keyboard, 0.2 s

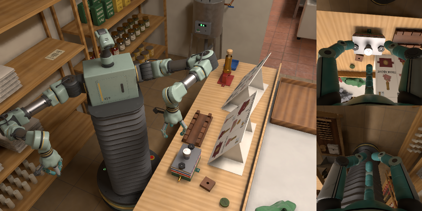R -552 1096 766, 0 100 0, -66 0 75, 14, tips 0 -15 147, 13 8 147, -13 8 146. L 22 1019 938, 0 100 -1, -14 1 99, 74, tips 0 45 147, 39 -23 147, -39 -22 146. Base. Camera 1278, -4 67 74, 100 5 0

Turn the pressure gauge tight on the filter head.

-
